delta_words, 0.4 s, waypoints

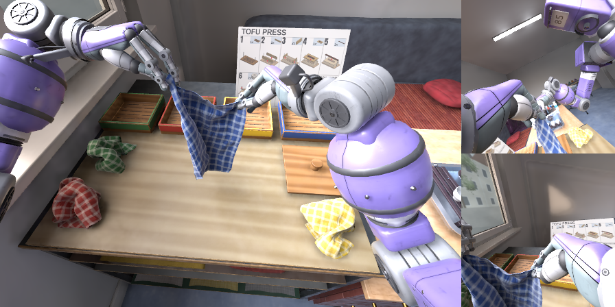R 26 260 361, -67 71 22, 12 -19 98, 0, tips 15 42 124, 22 50 125, 4 47 125, -13 47 122. L -118 191 323, 67 71 -22, -72 69 3, 0, tips 10 -57 121, 21 -47 124, 4 -60 130, -13 -47 122. Base. Head 0 50. Camera 539, 0 77 64, 100 0 0

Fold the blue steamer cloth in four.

R right 6 up 46 near 3 tipaway 3 cw 4 tipright 16 open 1t506540475i496474486m502487492r500500500 L left 17 down 20 tipaway 2 ccw 8 tipright 3 open 1t511467479i497520488m501524487r500500500 B500499500 E500500
